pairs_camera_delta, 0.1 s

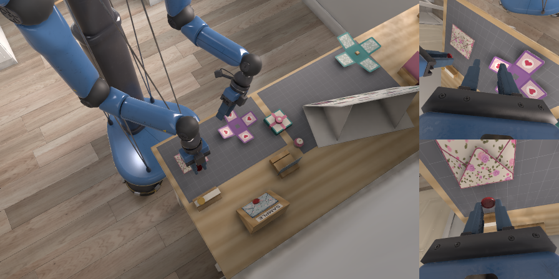R -38 103 1180, 14 62 77, 85 -47 22, 26. L 52 -96 1218, -38 69 62, 57 -35 74, 37. Base. Camera 1181, 2 -39 -92

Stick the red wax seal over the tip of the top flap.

R: position x=-29 y=-39 z=+28 rotation rx=+0.5 ry=-0.1 rz=+0.5 grip=-9 | L: position x=+0 y=+0 z=+0 | base forward=+0 left=+0 turn_left=+0.0
